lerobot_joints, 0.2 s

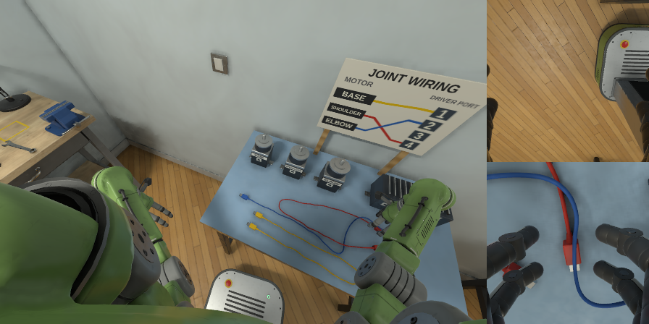R joints 31 -5 63 39 40 -120 45, 470 -435 48, 0 0 -100, 81 -58 0, 47, tips 18 -31 146, 18 31 146, -18 31 146, -18 -31 146. L joints 54 -48 77 78 51 -136 88, 254 431 86, 0 0 -100, 0 -100 0, 126, tips 18 74 147, 18 -74 147, -18 -74 147, -18 74 147. Torso joints 788. Base. Camera 103 19 776, 57 16 -81, 26 -96 0
{"right_j1.pos": 31.3, "right_j2.pos": -4.9, "right_j3.pos": 63.3, "right_j4.pos": 38.5, "right_j5.pos": 40.5, "right_j6.pos": -119.5, "right_j7.pos": 44.9, "right_grip.pos": 37, "right_thumb_x.pos": 18.4, "right_thumb_y.pos": -31.4, "right_thumb_z.pos": 146.5, "right_index_x.pos": 18.4, "right_index_y.pos": 31.3, "right_index_z.pos": 146.5, "right_middle_x.pos": -18.4, "right_middle_y.pos": 31.4, "right_middle_z.pos": 146.3, "right_ring_x.pos": -18.4, "right_ring_y.pos": -31.5, "right_ring_z.pos": 146.2, "left_j1.pos": 53.5, "left_j2.pos": -48.2, "left_j3.pos": 77.3, "left_j4.pos": 77.8, "left_j5.pos": 51.3, "left_j6.pos": -136.3, "left_j7.pos": 87.7, "left_grip.pos": 100, "left_thumb_x.pos": 18.4, "left_thumb_y.pos": 74.0, "left_thumb_z.pos": 146.6, "left_index_x.pos": 18.4, "left_index_y.pos": -74.1, "left_index_z.pos": 146.5, "left_middle_x.pos": -18.4, "left_middle_y.pos": -74.1, "left_middle_z.pos": 146.5, "left_ring_x.pos": -18.4, "left_ring_y.pos": 74.1, "left_ring_z.pos": 146.5, "t1.pos": 788.0, "forward.pos": 0.0, "left.pos": 0.0, "turn_left.pos": 0.0}

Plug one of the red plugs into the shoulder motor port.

{"right_j1.pos": 30.9, "right_j2.pos": -5.2, "right_j3.pos": 62.8, "right_j4.pos": 38.4, "right_j5.pos": 39.7, "right_j6.pos": -118.3, "right_j7.pos": 46.6, "right_grip.pos": 37, "right_thumb_x.pos": 18.4, "right_thumb_y.pos": -31.8, "right_thumb_z.pos": 146.4, "right_index_x.pos": 18.4, "right_index_y.pos": 31.4, "right_index_z.pos": 146.7, "right_middle_x.pos": -18.4, "right_middle_y.pos": 31.2, "right_middle_z.pos": 146.3, "right_ring_x.pos": -18.4, "right_ring_y.pos": -31.2, "right_ring_z.pos": 146.2, "left_j1.pos": 53.5, "left_j2.pos": -48.2, "left_j3.pos": 77.3, "left_j4.pos": 77.8, "left_j5.pos": 51.3, "left_j6.pos": -136.3, "left_j7.pos": 87.7, "left_grip.pos": 100, "left_thumb_x.pos": 18.4, "left_thumb_y.pos": 74.0, "left_thumb_z.pos": 146.6, "left_index_x.pos": 18.4, "left_index_y.pos": -74.1, "left_index_z.pos": 146.5, "left_middle_x.pos": -18.4, "left_middle_y.pos": -74.1, "left_middle_z.pos": 146.5, "left_ring_x.pos": -18.4, "left_ring_y.pos": 74.1, "left_ring_z.pos": 146.5, "t1.pos": 788.1, "forward.pos": 0.0, "left.pos": 0.0, "turn_left.pos": 0.0}
